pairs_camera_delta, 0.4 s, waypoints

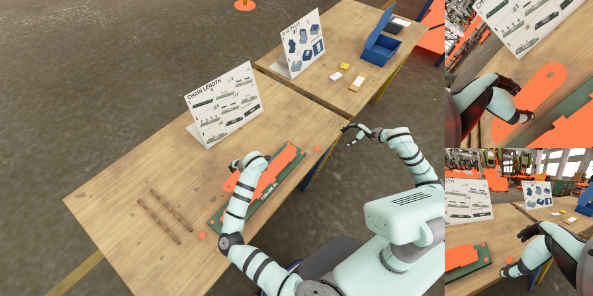R 539 -48 1104, -65 42 64, 5 -81 58, 67, tips 12 -1 104, 18 79 105, 3 79 105. L 75 111 1092, 13 62 77, 74 46 -49, 42, tips 14 -12 105, 18 -67 105, 4 -67 105. Base. Camera 1916, 0 -59 -81

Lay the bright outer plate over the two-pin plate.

R: position x=+0 y=+0 z=+0 grip=+1 thumb thumb_x=+0 thumb_y=+0 thumb_z=+0 index index_x=+0 index_y=+0 index_z=+0 middle middle_x=+0 middle_y=+0 middle_z=+0 | L: position x=+89 y=-12 z=-14 rotation rx=+1.9 ry=-4.9 rz=+4.1 grip=-15 thumb thumb_x=+4 thumb_y=-37 thumb_z=-14 index index_x=-1 index_y=+26 index_z=-7 middle middle_x=-1 middle_y=+15 middle_z=-4 | base forward=+0 left=+0 turn_left=+0.0
